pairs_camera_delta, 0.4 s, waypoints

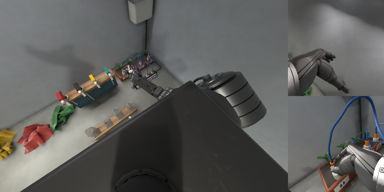R -175 -221 818, -80 0 60, 28 -89 37, 3, tips 13 28 105, 13 49 105, 5 38 52, -9 36 47, -19 35 42. L -446 -62 106, 3 -74 67, 100 6 1, 81, tips 13 10 103, 18 -89 104, 3 -89 105, -11 -90 102, -24 -88 86. Base. Head -34 66. Camera 782, 0 -41 -91

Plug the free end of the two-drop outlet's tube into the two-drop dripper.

R: position x=+1 y=+1 z=+4 grip=-3 thumb thumb_x=+1 thumb_y=+13 thumb_z=-4 index index_x=+2 index_y=-12 index_z=-5 middle middle_x=+0 middle_y=+0 middle_z=+0 ring ring_x=+0 ring_y=+0 ring_z=+0 little little_x=+0 little_y=+0 little_z=+0 | L: position x=+0 y=+0 z=+0 rotation rx=+0.0 ry=-0.1 rz=+0.0 | base forward=+0 left=+0 turn_left=+0.0
